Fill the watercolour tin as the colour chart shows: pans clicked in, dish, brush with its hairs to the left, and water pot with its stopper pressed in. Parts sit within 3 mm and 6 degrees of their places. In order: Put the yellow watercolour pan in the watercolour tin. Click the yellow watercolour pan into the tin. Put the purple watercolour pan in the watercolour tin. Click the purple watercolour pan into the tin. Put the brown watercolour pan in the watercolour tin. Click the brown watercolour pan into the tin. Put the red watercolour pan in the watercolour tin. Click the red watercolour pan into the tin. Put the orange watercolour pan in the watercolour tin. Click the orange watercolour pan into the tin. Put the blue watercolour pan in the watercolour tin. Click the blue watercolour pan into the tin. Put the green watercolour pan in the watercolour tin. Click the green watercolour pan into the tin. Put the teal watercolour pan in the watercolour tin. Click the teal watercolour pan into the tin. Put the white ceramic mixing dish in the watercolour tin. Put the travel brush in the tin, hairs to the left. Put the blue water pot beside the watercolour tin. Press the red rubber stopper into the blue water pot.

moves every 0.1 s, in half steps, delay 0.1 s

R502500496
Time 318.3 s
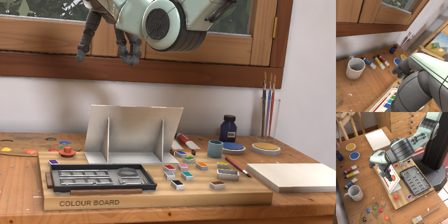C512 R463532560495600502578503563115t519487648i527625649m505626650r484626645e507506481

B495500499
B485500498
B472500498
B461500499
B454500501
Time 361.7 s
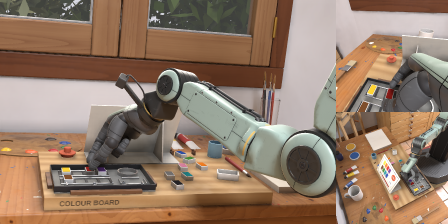C512 R467583509448583479475509596018t520530649i520581650m508553579r486551570e564552427

R503496482481500495500m500500503r500499506
R501502490494498497500m499500503r500498505
Rr500499504
Rm500500503
Rm500500503r500500501
hold
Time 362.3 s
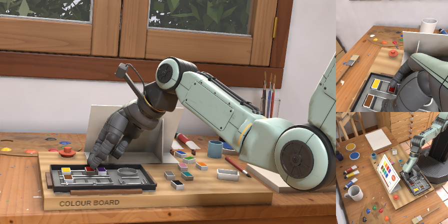C512 R468582505450581469475521594019t519530649i520582650m508553586r486549579e562551430

Rm500500502
R501506497m500500502
R501512497
R499518498
R499518498m500500501
R501520497i500501501
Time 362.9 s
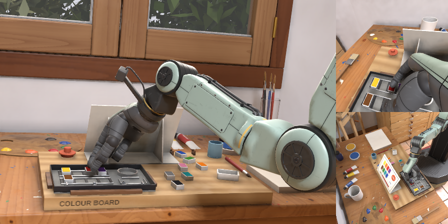C512 R468584505450581469475520595018t519530649i520581649m508553589r486549579e562551430

R501522497i499503501
R500522496
Ri498506502
Ri498507502
Ri497508502
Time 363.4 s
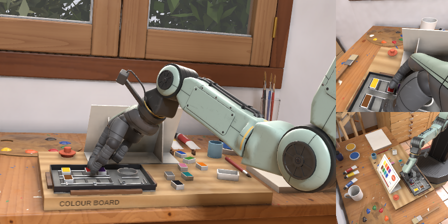C512 R468585506449581470475519595016t519530649i521578649m508553590r486549579e563551430

R499516494i497510501
R502494496t500496500i497515501
R510464501i497516501
R527426515500498500500i498511500
R544406525504496500500i500498499
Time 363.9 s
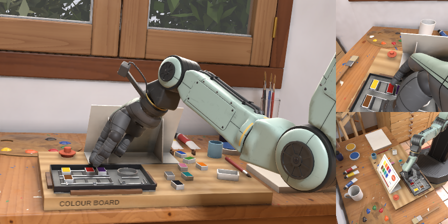C512 R470579506450581469474520595027t519526649i519593651m508553590r486549579e563551430

R564412535505494501500i501494499
R577428541505494501500i501494500
R591452550507494500500
R599474556508492502500i500498500
R605490560508492502500
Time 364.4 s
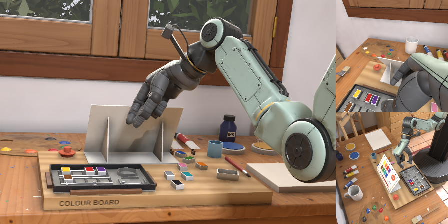C512 R491560518451582472470513594025t519526649i520588650m508553590r486549579e566550437

R605500560508492502500
R603512556508492502500
R601524555508494502500
R594542552508494502500
R584556546505494501500
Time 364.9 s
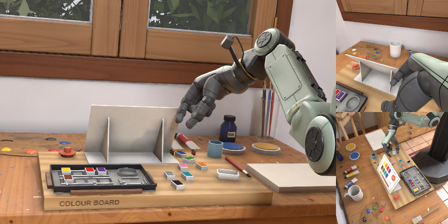C512 R520562535450583475463505593025t519526649i520587650m508553590r486549579e576549443

R569564536505496501500
R553566528505498501500
R539556519504500500500
R526540513
R513522506502500499500
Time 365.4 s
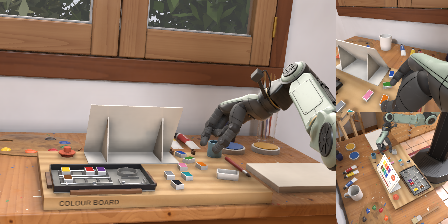C512 R536579544449583477459501591025t519526649i520587650m508553590r486549579e583548446

hold
hold
R501500497
R498504497
R490518494
R481532490
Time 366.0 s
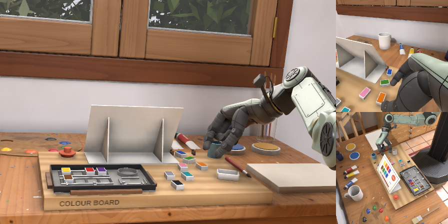C512 R536581544449583477459500591025t519526649i520587650m508553590r486549579e583548446

R478536490
R480534489t500502500i500498500
R486524492t500505500i500495500
R493514495t500508500i501492500
R495508496t500510500i501490500
